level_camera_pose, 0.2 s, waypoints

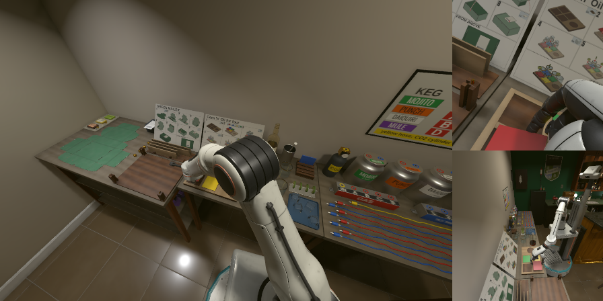R -173 754 570, -22 97 9, 34 -1 94, 55, tips 21 14 177, 21 117 178, 9 64 89, -14 61 80, -31 59 72. Base. Camera 816, 0 69 72, 100 0 0
R457688393478597509534499594055t500500500i500500500m500500500r500500500l500500500 B500500500

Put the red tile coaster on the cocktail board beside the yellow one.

R457692392480598510534497594040t501525498i502476497l501500500
